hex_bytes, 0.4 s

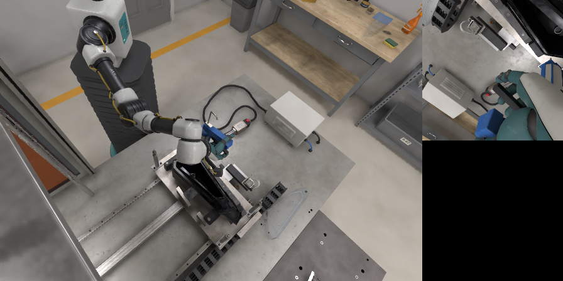R 152 728 427, 72 8 69, -3 100 -9, 74, tips 16 18 126, 26 121 116, 4 91 125, -15 79 124, -28 87 109. Base. Camera 1182, 10 86 50, 99 -11 0

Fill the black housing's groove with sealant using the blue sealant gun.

7FB84880B800800800644800800800800800800800800800800800800800800800800800800
